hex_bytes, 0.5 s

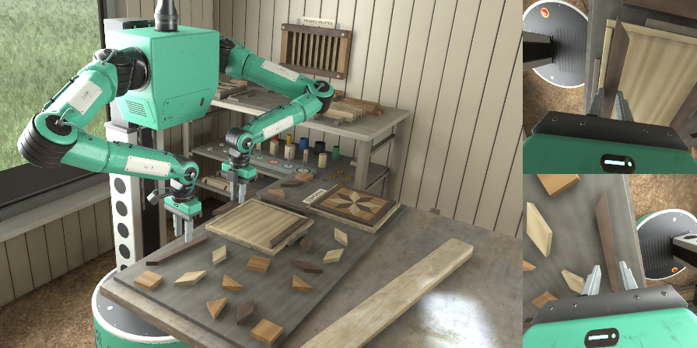R -192 720 1214, 0 100 1, -75 0 66, 35. L -44 707 1450, 0 100 0, 83 1 -56, 22. Base. Camera 1511, 2 39 92, 100 -5 0

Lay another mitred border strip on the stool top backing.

85C83085A800800800ADA7B17E78AD800800800D99800800800
